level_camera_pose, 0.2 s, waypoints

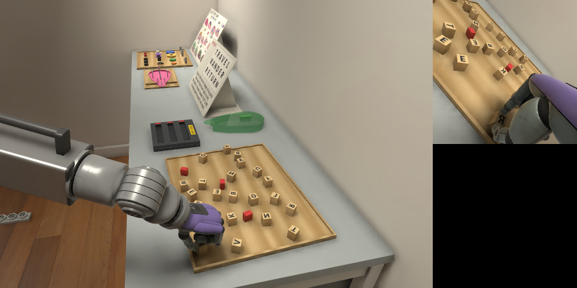R -27 527 442, 0 100 0, 87 0 50, 2, tips 15 31 122, 16 61 122, 6 34 81, -9 30 74, -17 31 65. Base. Camera 1385, 1 53 85, 100 -1 0
R493632361500600500587500550002t500500500i500500500m500500500r500500500l500500500 B500500500

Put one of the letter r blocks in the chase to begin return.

R493626362501600500587499549000t501509497i501493499m500499496r500499496l501499497
